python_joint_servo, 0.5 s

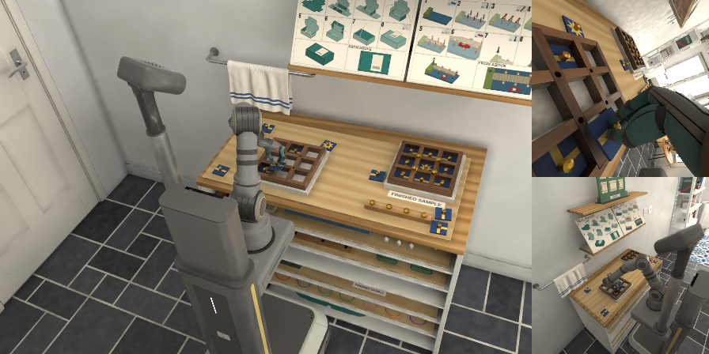R joints -7 23 26 112 -48 81 126, 397 64 91, -16 -16 -97, 29 -95 11, 6, tips 12 29 105, 18 47 106, 3 48 105. Torso joints 445. Base. Camera -837 -626 1341, 63 38 -68, 43 -90 -11
arm.servo_j([-0.123, 0.399, 0.462, 1.946, -0.836, 1.416, 2.203])
arm.gripper.move(0.006)
arm.move_thumb(0.012, 0.029, 0.105)
arm.move_index(0.018, 0.047, 0.106)
arm.move_middle(0.003, 0.048, 0.105)
torso.move(0.445)
base.move(0.000, 0.000, 0.000)

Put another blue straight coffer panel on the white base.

arm.servo_j([-0.101, 0.387, 0.442, 1.986, -0.851, 1.386, 2.194])
arm.gripper.move(0.000)
arm.move_thumb(0.013, 0.035, 0.103)
arm.move_index(0.017, 0.042, 0.104)
